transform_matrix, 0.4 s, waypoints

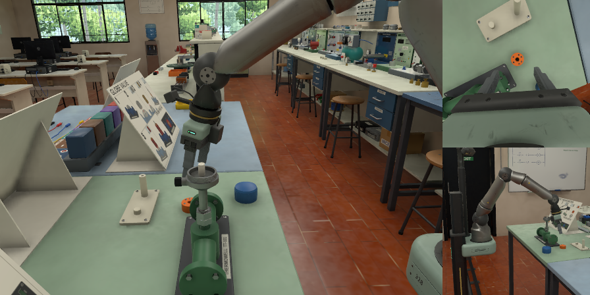R 555 -256 124, 21 -11 -97, -35 -93 3, 76. Camera 499 429 428, -1 -93 -36, -100 2 -2
matrix: 0.912 -0.354 0.207 0.555 -0.339 -0.935 -0.107 -0.256 0.231 0.028 -0.973 0.124; gripper: 0.076

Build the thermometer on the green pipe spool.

matrix: 0.874 -0.449 0.187 0.561 -0.439 -0.893 -0.093 -0.264 0.208 -0.001 -0.978 0.093
